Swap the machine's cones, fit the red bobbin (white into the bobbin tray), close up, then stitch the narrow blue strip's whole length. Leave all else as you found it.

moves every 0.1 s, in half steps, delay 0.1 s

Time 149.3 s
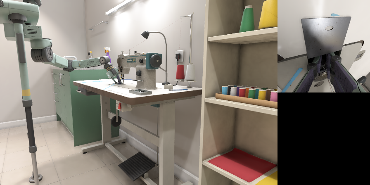C509 R461550635551585490575461554011e343507665

hold
R495498498
R490494498
hold
hold
hold
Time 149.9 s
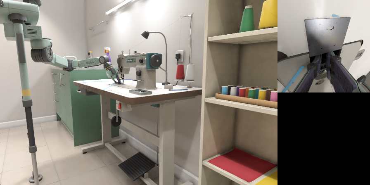C509 R460549634551585490575462554010e342507665

R501500502
R503500503
hold
hold
hold
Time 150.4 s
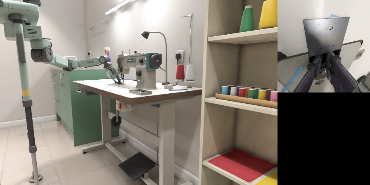C509 R460549635551586490575462554010e342507665

R503498503
R507496506
R509500505
R507506501
R505510498
R502512495
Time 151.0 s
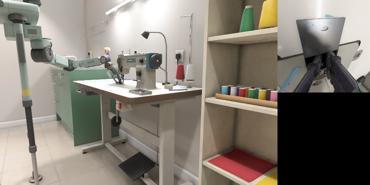C509 R461549636550586490575462554010e344507665

R498510495
R493506494
hold
R497502497
R495498498
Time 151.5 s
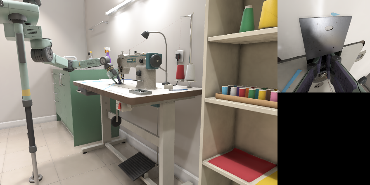C509 R461551635551585490575462554010e343508664

R493494499
R490492498
R490492498
R498494501
R505494506
